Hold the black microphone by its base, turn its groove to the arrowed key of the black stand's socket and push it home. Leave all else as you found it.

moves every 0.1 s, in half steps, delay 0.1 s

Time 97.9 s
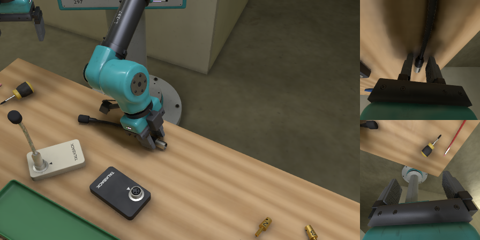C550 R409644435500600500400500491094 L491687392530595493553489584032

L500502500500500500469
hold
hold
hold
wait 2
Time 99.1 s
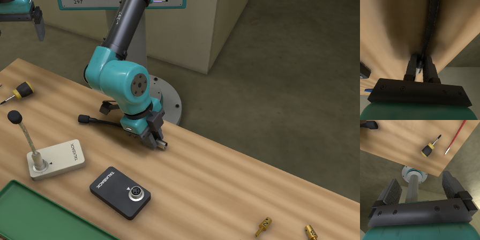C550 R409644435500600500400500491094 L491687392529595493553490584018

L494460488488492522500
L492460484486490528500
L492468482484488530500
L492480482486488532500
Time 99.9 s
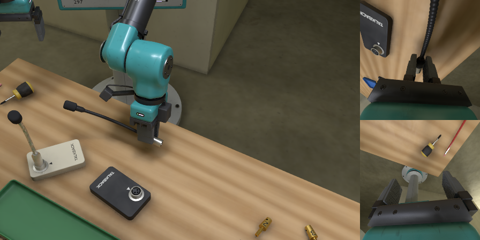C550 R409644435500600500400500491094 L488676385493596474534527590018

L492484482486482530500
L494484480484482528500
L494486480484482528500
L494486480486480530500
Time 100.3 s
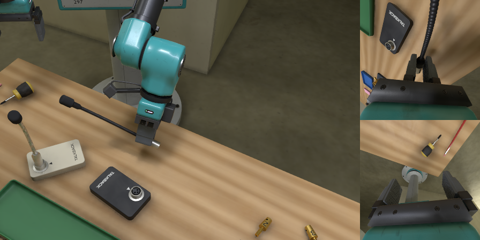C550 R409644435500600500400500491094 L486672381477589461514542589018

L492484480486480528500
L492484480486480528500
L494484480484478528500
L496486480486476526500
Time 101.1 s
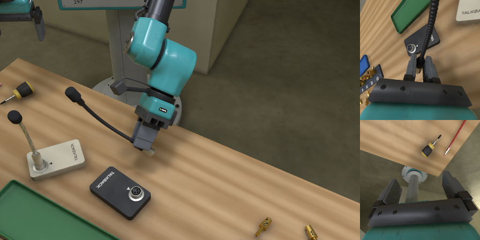C550 R409644435500600500400500491094 L483666372464565434465556575018

L498492480488474524500
L498492480488472522500
L498492480488472520500
L496492480488472520500
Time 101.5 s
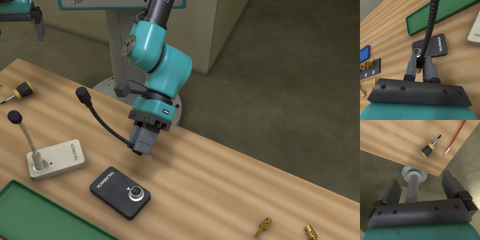C550 R409644435500600500400500491094 L483664367469551420438553558018

L498494482488470520500
L498496482490470520500
L500498480490470518500
L500498480490470518500
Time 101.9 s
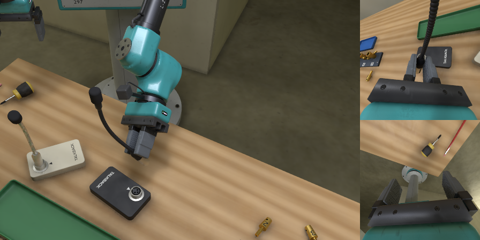C550 R409644435500600500400500491094 L483664363480542411422547540018

L498498482490470518500
L500500482490468518500
L502500482490468516500
L502502484492468516500
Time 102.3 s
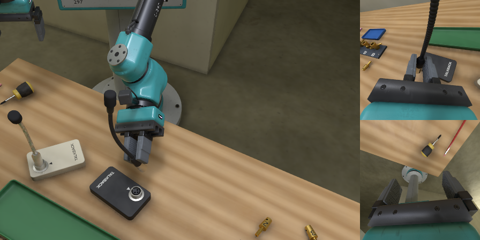C550 R409644435500600500400500491094 L483664359499532405408537514018

L500502484490468518500
L500502484490468518500
L500502484490468516500
L502502486490470516500
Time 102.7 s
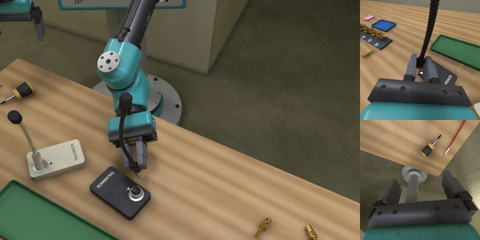C550 R409644435500600500400500491094 L483664356516528405404525491018

L500502486488470518500
L502502486488470518500
L500504488488472516500
L502504490488474514500
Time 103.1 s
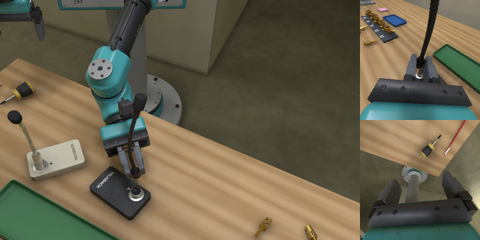C550 R409644435500600500400500491094 L484665352533523409406511468018

L500510492490480512500
L500516494494486508500
L500518498496492504500
L500518500
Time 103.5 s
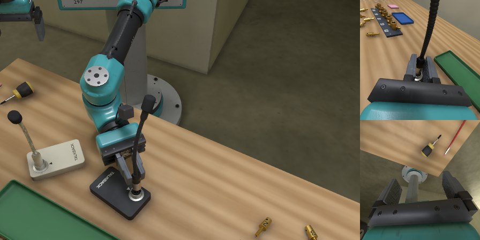C550 R409644435500600500400500491094 L484667351544521413411501455018

L500510500
hold
hold
L500500500
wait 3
L496502500500498500500
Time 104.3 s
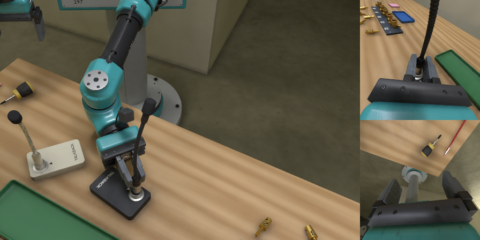C550 R409644435500600500400500491094 L484669351544520413411501455018

L496504500
L498508500
L502508498
L500512500
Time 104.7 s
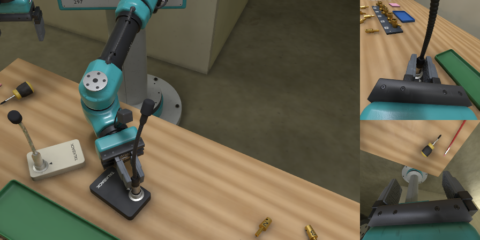C550 R409644435500600500400500491094 L483670351545521413411501454018

L500512500
L500512500
L500514500
L500516500
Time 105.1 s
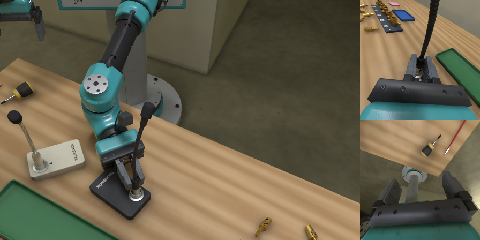C550 R409644435500600500400500491094 L483672351545520413411501454018

L500514500
L500518500
L500520500502500502500
L500524500
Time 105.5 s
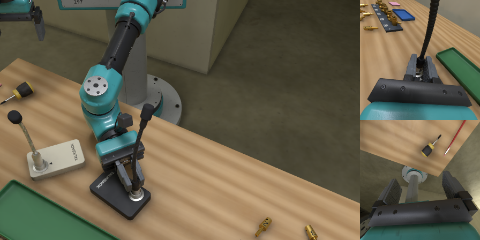C550 R409644435500600500400500491094 L483673351545520413411501454018

L500526500
L500524502
L500528502
L500500500502500500500
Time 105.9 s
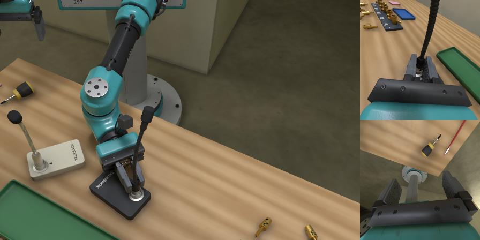C550 R409644435500600500400500491094 L483674351545520413411500454018

hold
hold
hold
hold
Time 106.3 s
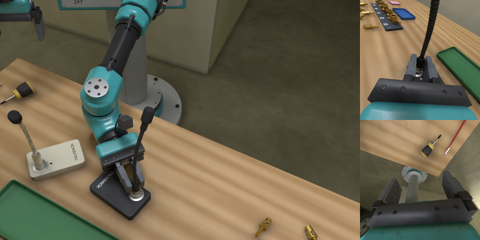C550 R409644435500600500400500491094 L483674351545520413411501454018

hold
L500498500
L500496500
L502496500502502502500
hold
L500496500500500500500
hold
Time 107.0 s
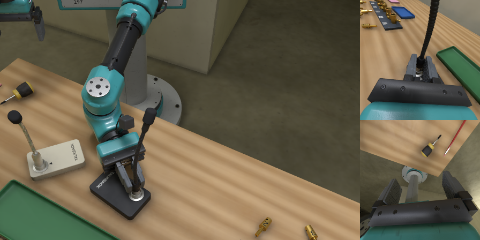C550 R409644435500600500400500491094 L483674351544521413411500454018

hold
L500498500500500500510
L500500500500500500514
L500502500
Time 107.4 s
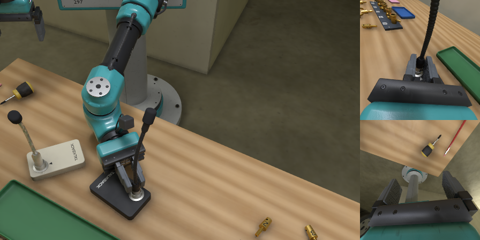C550 R409644435500600500400500491094 L483674351545521413411500454024

hold
hold
L500500502500500500528
L492496514
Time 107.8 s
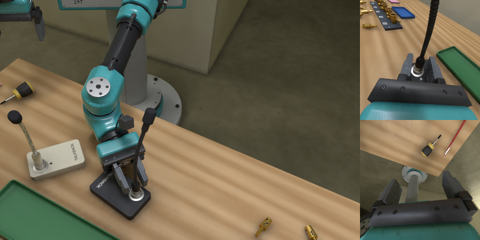C550 R409644435500600500400500491094 L483674351545521413411500454036

L482490532
L474476548
L470466560
L470460560500498500500
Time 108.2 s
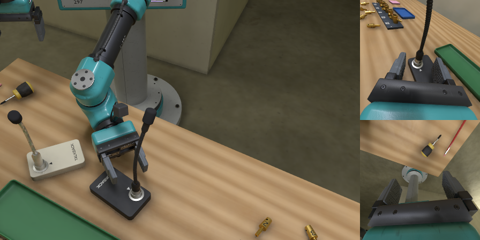C550 R409644435500600500400500491094 L479671359544521413411500455060

L472462554
L480472538
L488482524
L494492512
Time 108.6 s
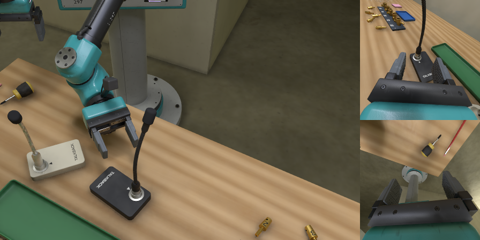C550 R409644435500600500400500491094 L474664369545521413411500454060

hold
hold
hold
hold
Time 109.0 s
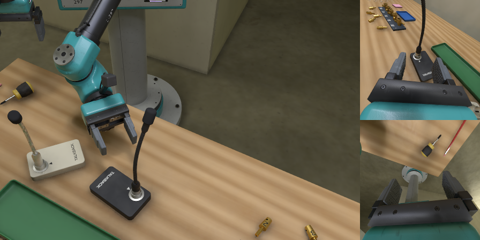C550 R409644435500600500400500491094 L474663370545521413411500454060

hold
hold
hold
hold
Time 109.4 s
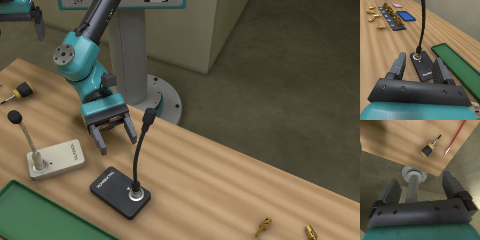C550 R409644435500600500400500491094 L474663370545521413411500454060

hold
hold
hold
hold
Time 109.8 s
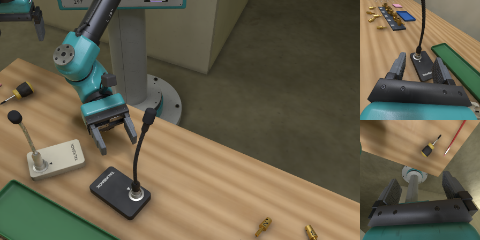C550 R409644435500600500400500491094 L474663370545521413411500454060

done
